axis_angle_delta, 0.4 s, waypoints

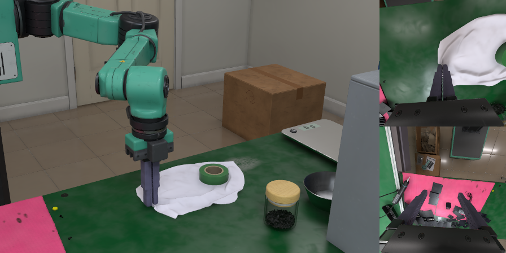R 397 -282 267, 0 0 -100, 0 100 0, 80. L 538 238 13, 0 1 -100, 0 100 1, 2. Camera 1280 -154 523, -77 50 -39, 53 84 2

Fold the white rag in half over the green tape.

right position: 0.1 0.0 0.0
left position: 0.0 0.6 2.1; rotation: -0.86 -0.35 -0.37 1.4; gripper: 0.0
